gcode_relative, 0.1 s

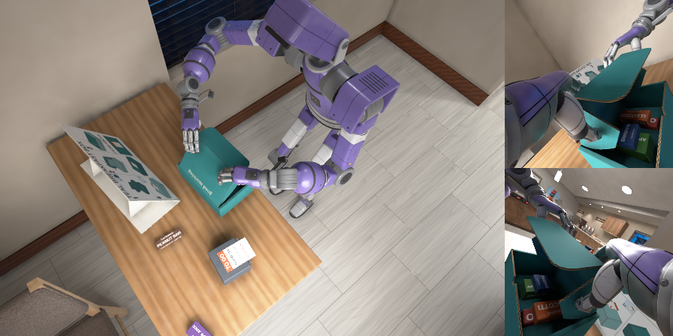R 498 -147 175, 27 48 -84, 51 67 55, 65, tips 14 7 125, 21 87 125, 4 87 125, -12 84 122. L 483 44 175, 34 -43 -84, -61 58 -54, 59, tips 14 -10 125, 21 -86 125, 4 -83 126, -13 -82 121. Base. Camera 769 497 1291, -30 -35 -89, -78 62 2

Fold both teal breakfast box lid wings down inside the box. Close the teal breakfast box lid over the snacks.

T1 G91 G1 X-4.3 Y-2.1 Z-7.6 A-0.3 B-1.3 C0.0 S46.9
T1 M100 (thumb) -0.3 -1.4 0.0
T1 M100 (ring) 0.0 -2.3 0.0
T2 G91 G1 X-4.1 Y2.0 Z-7.6 A0.1 B-1.3 C0.0 S56.2
T2 M100 (index) 0.8 -1.1 -0.2
